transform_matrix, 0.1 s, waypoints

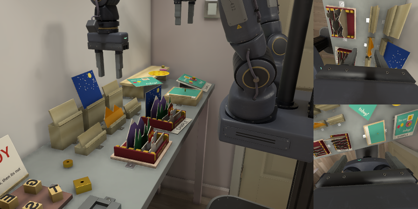R 373 -13 1151, 0 0 -100, 0 -100 0, 110. L 445 369 1012, -1 -1 -100, 99 15 -1, 50. Camera -55 980 1203, 45 -82 -35, -87 -49 1
right matrix: 1.000 -0.001 -0.002 0.373 -0.001 -1.000 -0.002 -0.013 -0.002 0.002 -1.000 1.151; gripper: 0.110
left matrix: -0.154 0.988 -0.005 0.445 0.988 0.154 -0.006 0.369 -0.005 -0.006 -1.000 1.012; gripper: 0.050

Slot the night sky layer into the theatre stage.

right matrix: 1.000 -0.001 -0.001 0.373 -0.001 -1.000 -0.001 -0.013 -0.001 0.001 -1.000 1.151
left matrix: -0.153 0.988 0.006 0.490 0.988 0.154 -0.006 0.352 -0.007 0.005 -1.000 1.027; gripper: 0.090
